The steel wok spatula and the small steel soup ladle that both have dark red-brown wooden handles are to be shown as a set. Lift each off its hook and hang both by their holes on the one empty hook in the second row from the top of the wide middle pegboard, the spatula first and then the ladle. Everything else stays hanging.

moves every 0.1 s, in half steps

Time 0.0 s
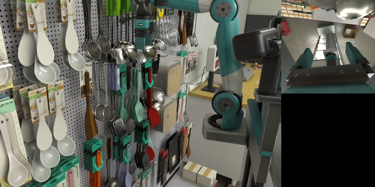C521 R503551522500600500528500596094e575511494

hold
R500506500
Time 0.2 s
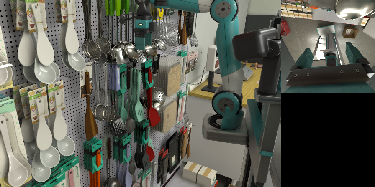C521 R503551522500600500528500596094e575511494

R500518500e500518500
R500534500e500536500
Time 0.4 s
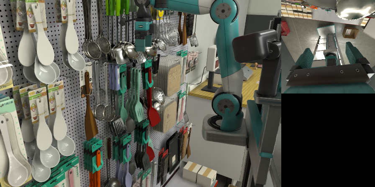C521 R503554522500600500528500596094e575512494

R500548500e500544500
R500552500e502544499
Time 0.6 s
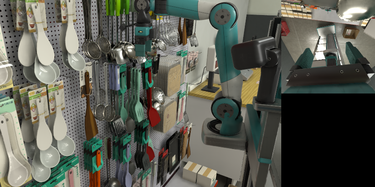C521 R503560522500600500528500596094e575517494

R500548500e500544500
R500540500e500542500
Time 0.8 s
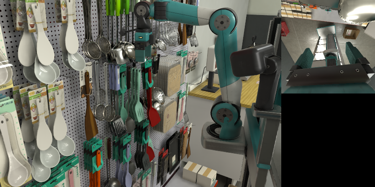C521 R503565522500600500528500596094e575522494

R500528500e498542501
hold
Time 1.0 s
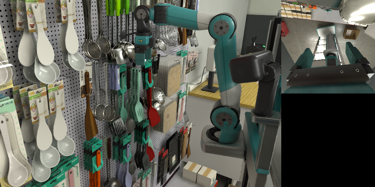C521 R503567522500600500528500596094e575526494

hold
R502500499
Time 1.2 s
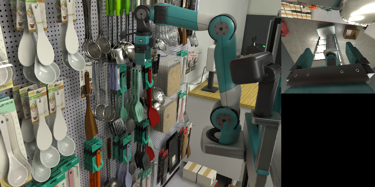C521 R503567522500600500528500596094e575527494

hold
hold
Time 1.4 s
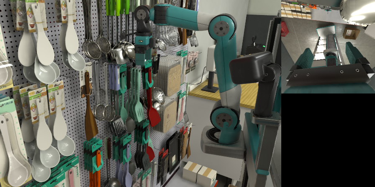C521 R503567522500600500528500596094e575527494

R494508497501500506500
R487520494505500516500
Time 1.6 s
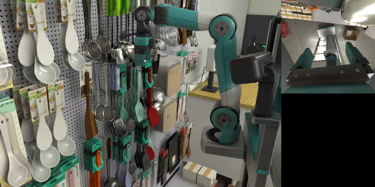C521 R502569522497600501528500596094e576527494

R482530489505504525500
R477538488507508533500
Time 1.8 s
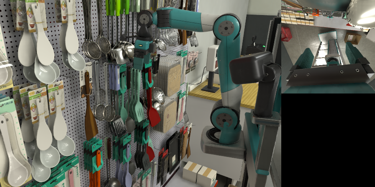C521 R501571521490599503529501596094e579527492

R479544496512514541500
R487546505517520546500
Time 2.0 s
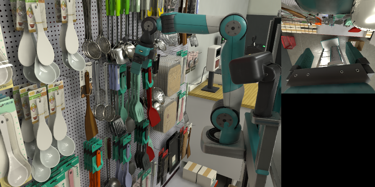C521 R498577520471595510536501593094e584526490

R497544518520526546500
R506536527520526544500
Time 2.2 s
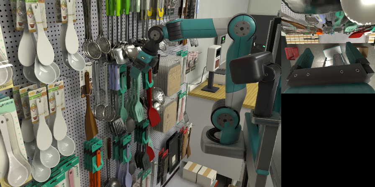C521 R497581522461590517542501591094e590526488

R517526529522522538500
R520518527521516532500
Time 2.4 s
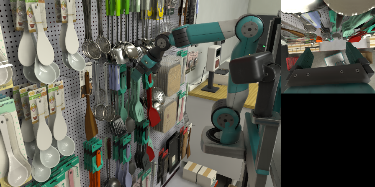C521 R499585526448580530551501586094e596527486

R518512520517510522500
R514506513512506516500
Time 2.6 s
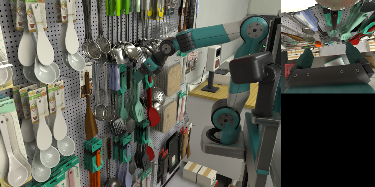C521 R501586527443574536553500585094e600527485

R506502506507504508500
hold
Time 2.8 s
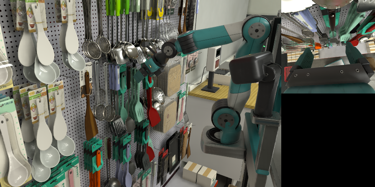C521 R502586528442572538554500584094e601527485

R500502500500500500500
hold
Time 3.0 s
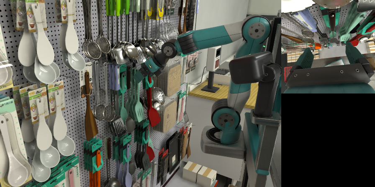C521 R502586528442572538554500584094e601527485

hold
hold
R498502504502500503460
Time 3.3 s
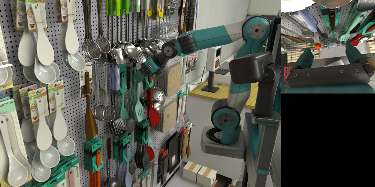C521 R502586528442572538554500584094e601527485

R493504508505500509460
R488508516511500515468
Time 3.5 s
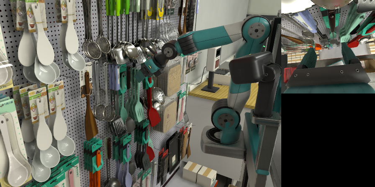C521 R501586529440570539554500584062e601527485

R483510523515500522500
R483512526517500525500
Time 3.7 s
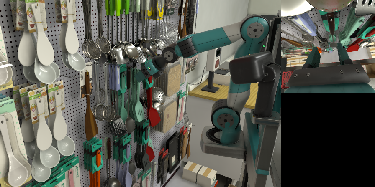C521 R499588531435563542554500584052e600527485

R481512527518500527500
R481512527519500528500
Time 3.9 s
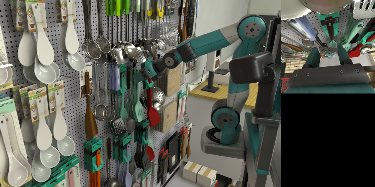C521 R498589534430555545554500584052e597527486

R483512526518500527500
R484512525518500527500
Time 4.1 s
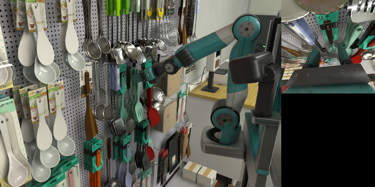C521 R495590537424542549554500584052e593526487

R485510522514500524500
R488506516510500517500
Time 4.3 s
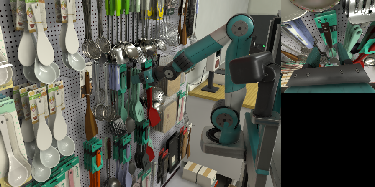C521 R494592540420532551554500584052e588526489

R494502510509500511500
hold
